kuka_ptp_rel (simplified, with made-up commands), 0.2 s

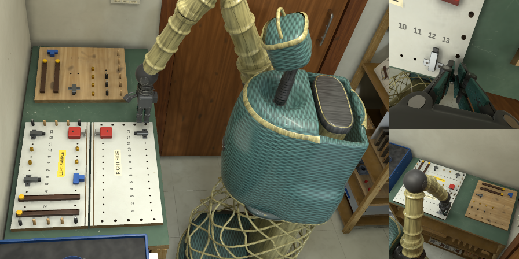R joints 157 -7 3 136 13 -22 -16, 515 -179 64, 0 0 -100, 15 -99 0, 10. Torso joints 579. Base. Camera 479 1203 1472, -9 -69 -72, -99 -1 14

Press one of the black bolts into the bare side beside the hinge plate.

PTP_REL {A1 -0.26, A2 0.05, A3 -0.01, A4 -0.01, A5 -0.01, A6 0.22, A7 -0.02}
GRIP(0.2)
